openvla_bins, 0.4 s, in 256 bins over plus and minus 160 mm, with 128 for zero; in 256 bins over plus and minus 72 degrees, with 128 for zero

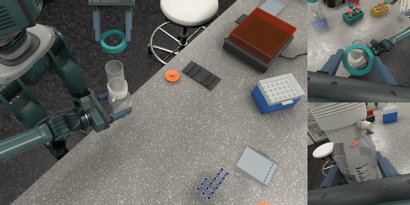R -103 -2 860, 79 -35 50, 57 72 -39, 68. L -105 -169 686, -1 98 17, -100 -1 0, 67. Base. Camera 1743, 2 -50 -87

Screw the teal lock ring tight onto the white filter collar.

128 128 128 128 128 128 136 128 165 115 128 128 128 132 128 128 128
